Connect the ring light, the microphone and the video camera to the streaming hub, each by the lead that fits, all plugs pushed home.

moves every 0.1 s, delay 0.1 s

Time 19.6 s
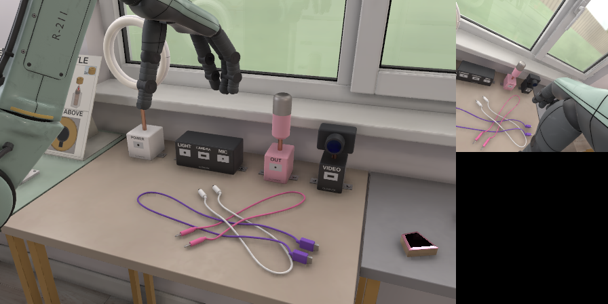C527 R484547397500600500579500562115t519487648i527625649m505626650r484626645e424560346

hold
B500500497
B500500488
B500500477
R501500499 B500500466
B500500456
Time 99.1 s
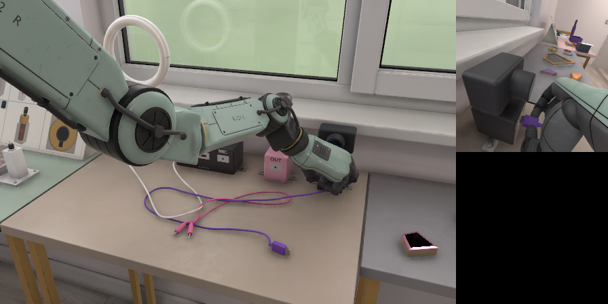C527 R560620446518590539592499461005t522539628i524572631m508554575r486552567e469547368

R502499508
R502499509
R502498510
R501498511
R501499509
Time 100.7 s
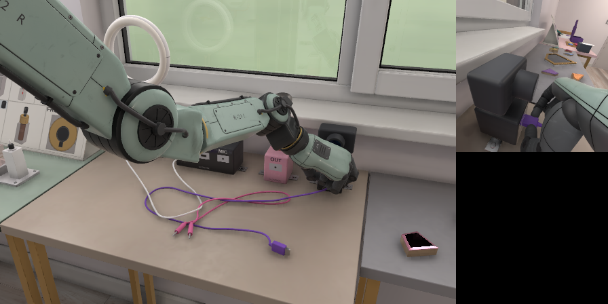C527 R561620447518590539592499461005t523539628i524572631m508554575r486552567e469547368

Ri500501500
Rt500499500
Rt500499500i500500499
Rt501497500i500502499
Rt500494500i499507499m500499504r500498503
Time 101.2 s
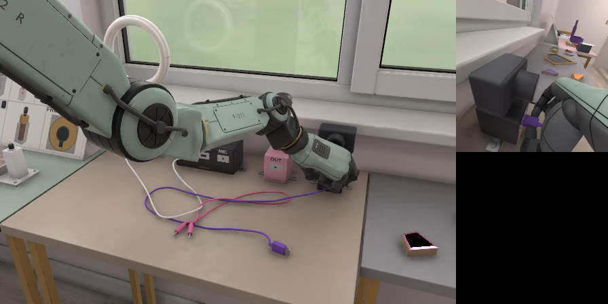C527 R560620447518590540592499461008t522537628i524575631m508554575r486552567e469547368

Rt500496500i499507499m500498508r500499506
Ri499504500m500498509r500499506
R500499499t500499500i500501500m500500507r500499506
R498493496t500495500i500503500m500500506r500498505
R495486493500499500500t499491502i499507500r500498505
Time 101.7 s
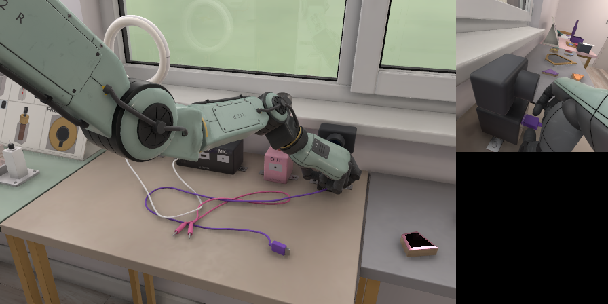C527 R560619447518590540592499461016t523532628i523582630m508552586r486550575e468548367

R489481490498496500500t498490504i498510503
R484480488496491500500t495490509i498508507
R478482487493485500500t496490513i497510514
R473483487489480501500t499492513i498509515
R473485488487477502500t503495510i500505510
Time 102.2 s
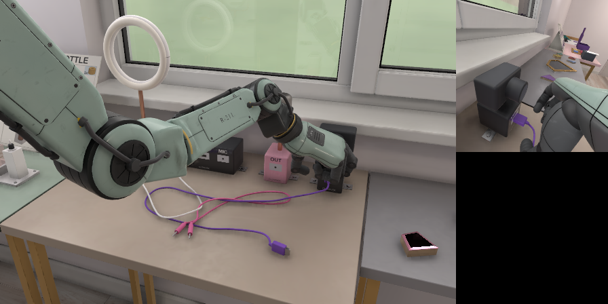C527 R551609440512593534597496478040t518515641i519598643m508552589r486548579e459557356

R475487489486475503500t503498505i501502504m500500501
R477490491485474503500
R479492492485474504500t501499500
R480494493486474504500t501498500
R481495493487474504500t498498500
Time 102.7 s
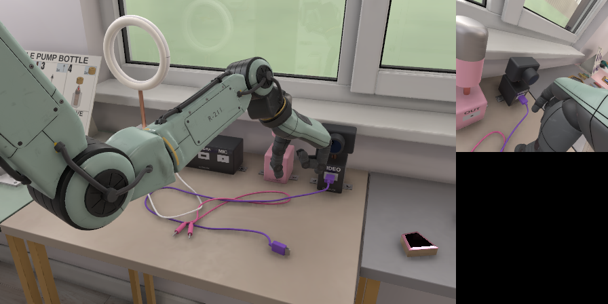C527 R537603434496599510597501526046t521512648i520602650m508552590r486548579e457560351

R481496493488473504500
R481497494489472504500
R482499494490472504500
R483499494490472503500
R483500494491472503500
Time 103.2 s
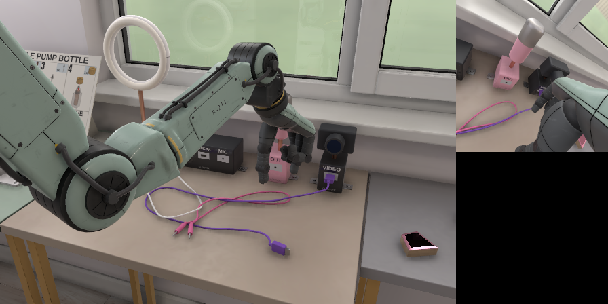C527 R526602429493599485571516569047t519510648i520602650m508552590r486548579e458560351

R482501494492472504500
R483502494493472504500
R483502494494472504500
R483504493495471504500
R483505493496471504500
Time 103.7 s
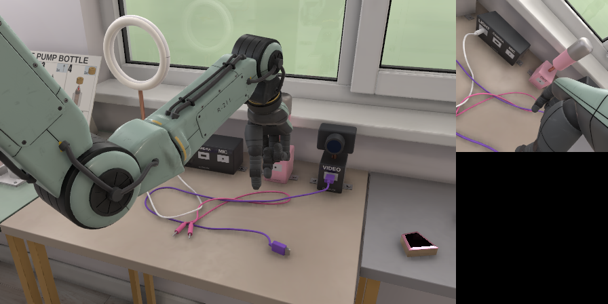C527 R517602425501595469524530592047t519510648i520602650m508552590r486548579e459559351

R482505493497472504500
R482505492497472505500
R482507492498471505500
R483507492500471505500
R482508491501471506500
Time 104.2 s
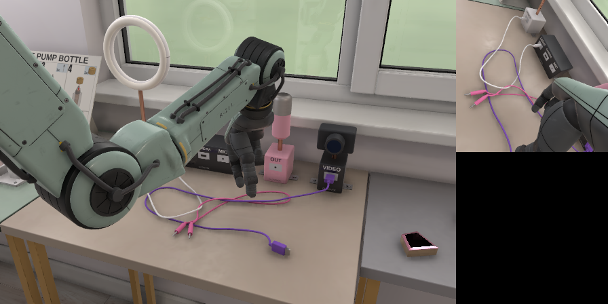C527 R508605421512594469470533589047t519510648i520602650m508552590r486548579e459560351

R482508490502472506500
R481509490503472507500
R481509490503472507500
R481510489504474508500
R480512489504476510500
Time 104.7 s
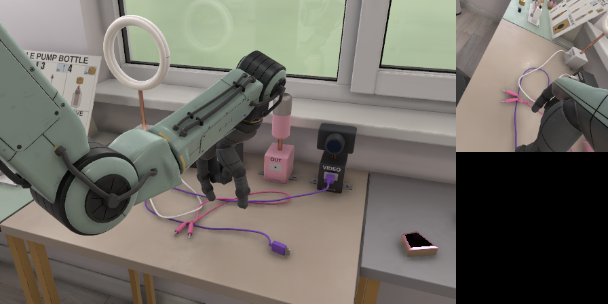C527 R497610416515597482424523561047t519510648i520602650m508552590r486548579e458560349

R484511491503481509500
R488509493501486506500
R492509495500492504500
R494511497500496502500
R497508499
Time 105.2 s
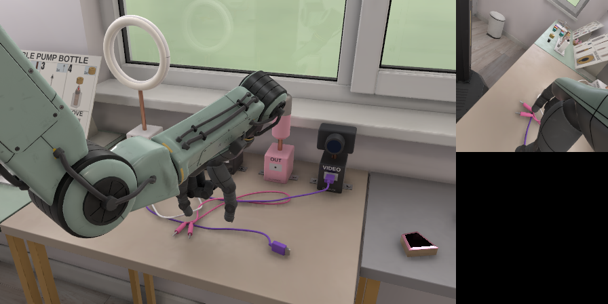C527 R490616412507599489408511538047t519510648i520602650m508552590r486548579e458561349

hold
hold
R499503497
R498506495
R498508495
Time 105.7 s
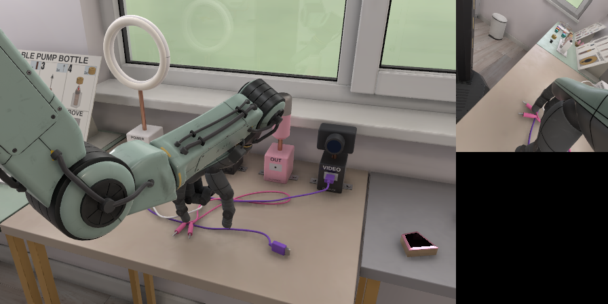C527 R489619411507599489408511537047t519510648i520602650m508552590r486548579e457561348

R498508497
R498507498
R498506500
R497504501
R495502501
